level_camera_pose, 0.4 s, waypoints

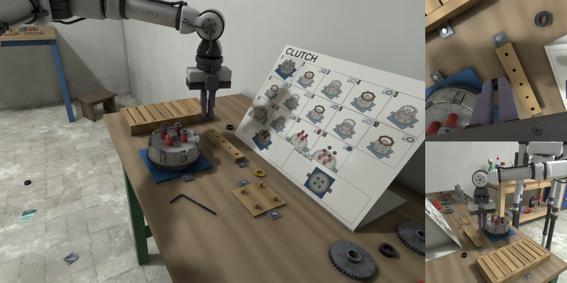R -1 296 665, 0 100 0, 97 0 26, 8. Base. Camera 392, 3 51 86, 100 -5 0
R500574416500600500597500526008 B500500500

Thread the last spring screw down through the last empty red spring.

R487564399500600500584500554000
